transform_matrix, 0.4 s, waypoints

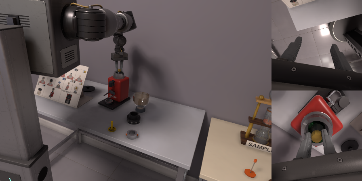R 656 -198 250, -1 -1 -100, -63 77 0, 24. L 400 331 346, 0 0 -100, -65 -76 0, 66. Base. Camera -619 -575 703, 89 17 -42, 22 -97 6
right matrix: -0.774 -0.633 -0.008 0.656 -0.633 0.774 -0.008 -0.198 0.011 -0.001 -1.000 0.250; gripper: 0.024
left matrix: 0.760 -0.650 0.000 0.400 -0.650 -0.760 -0.004 0.331 0.003 0.003 -1.000 0.346; gripper: 0.066
base: 0.000 0.000 0.000

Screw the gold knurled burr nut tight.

right matrix: -0.782 -0.623 -0.008 0.657 -0.623 0.782 -0.008 -0.197 0.011 -0.001 -1.000 0.250; gripper: 0.039
left matrix: 0.755 -0.656 0.007 0.400 -0.656 -0.755 -0.005 0.331 0.008 0.000 -1.000 0.346
base: 0.000 0.000 -0.001
